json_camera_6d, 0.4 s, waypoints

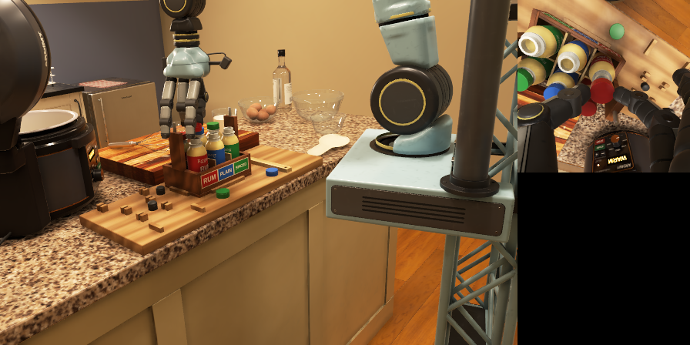R -158 -125 1124, 4 95 32, -25 32 -91, 28, tips 0 -29 176, 30 95 175, 0 22 178, -30 94 176. Camera 470, -5 -94 -34
{"arm": {"position": [-0.158, -0.125, 1.124], "rotation": [0.968, 0.045, -0.247, -0.248, 0.324, -0.913], "gripper": 0.028, "thumb": [0.000, -0.029, 0.176], "index": [0.030, 0.095, 0.175], "middle": [0.000, 0.022, 0.178], "ring": [-0.030, 0.094, 0.176]}}

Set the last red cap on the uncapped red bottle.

{"arm": {"position": [-0.157, -0.100, 1.133], "rotation": [0.968, 0.046, -0.248, -0.249, 0.323, -0.913], "gripper": 0.013, "thumb": [0.000, -0.017, 0.172], "index": [0.030, 0.095, 0.175], "middle": [0.000, 0.005, 0.172], "ring": [-0.030, 0.094, 0.176]}}
